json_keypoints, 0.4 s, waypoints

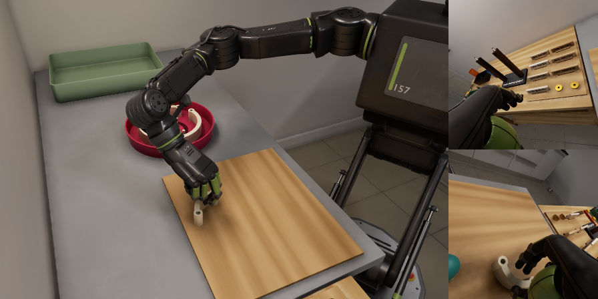R 510 -324 59, 0 0 -100, -12 99 0, 24, tips 15 27 124, 24 67 125, 6 66 125, -10 40 66, -21 39 59. L 401 149 280, 0 1 -100, -100 0 0, 96, tips 15 12 123, 21 -106 124, 4 -106 125, -13 -107 122, -28 -104 102. Base. Camera 935 17 610, -66 -44 -62, -57 82 2
{"right": {"points": [509.7, -324.4, 179.1, 512.5, -346.0, 59.1, 507.3, -302.3, 59.2], "thumb": [14.7, 27.2, 124.3], "index": [23.9, 66.6, 125.4], "middle": [6.0, 66.0, 124.9], "ring": [-9.9, 40.3, 65.7], "little": [-21.1, 39.4, 59.2]}, "left": {"points": [400.6, 148.1, 400.1, 343.0, 148.7, 280.0, 459.0, 148.7, 280.3], "thumb": [15.0, 12.0, 123.1], "index": [21.1, -105.7, 124.2], "middle": [4.0, -106.2, 125.3], "ring": [-12.5, -106.9, 121.6], "little": [-28.2, -104.4, 102.2]}, "base": [0.0, 0.0, 0.000]}

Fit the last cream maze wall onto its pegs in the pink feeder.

{"right": {"points": [510.2, -325.0, 158.4, 512.4, -340.3, 38.3, 508.7, -309.1, 38.4], "thumb": [14.8, 33.9, 124.3], "index": [23.9, 58.2, 125.5], "middle": [6.0, 60.1, 124.9], "little": [-21.8, 39.3, 58.1]}, "left": {"points": [401.0, 148.1, 400.3, 342.8, 148.2, 280.3, 458.8, 148.3, 280.2]}, "base": [0.3, -0.7, 0.000]}
